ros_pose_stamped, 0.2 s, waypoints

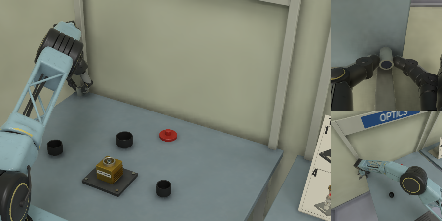R 938 435 36, 23 4 -97, 5 100 5, 19, tips 0 -23 175, 30 104 173, 0 19 178, -30 107 171. Base. Camera -512 -731 1063, 75 39 -53, 47 -88 2
pose: {position: {x: 0.9376, y: 0.4349, z: 0.0357}, orientation: {x: 0.026, y: 0.993, z: 0.022, w: 0.113}}
gripper: {position: 0.0187}
thumb: {thumb_x: 0.0000, thumb_y: -0.0230, thumb_z: 0.1754}
index: {index_x: 0.0303, index_y: 0.1036, index_z: 0.1730}
middle: {middle_x: 0.0000, middle_y: 0.0191, middle_z: 0.1776}
ring: {ring_x: -0.0303, ring_y: 0.1072, ring_z: 0.1707}
base: {forward: 0.0000, left: 0.0000, turn_left: 0.000}

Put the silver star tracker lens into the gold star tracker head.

pose: {position: {x: 0.9234, y: 0.4285, z: 0.0615}, orientation: {x: 0.026, y: 0.993, z: 0.022, w: 0.113}}
gripper: {position: 0.0041}
thumb: {thumb_x: 0.0000, thumb_y: -0.0157, thumb_z: 0.1731}
index: {index_x: 0.0303, index_y: 0.1090, index_z: 0.1695}
middle: {middle_x: 0.0000, middle_y: 0.0071, middle_z: 0.1733}
ring: {ring_x: -0.0303, ring_y: 0.1060, ring_z: 0.1709}
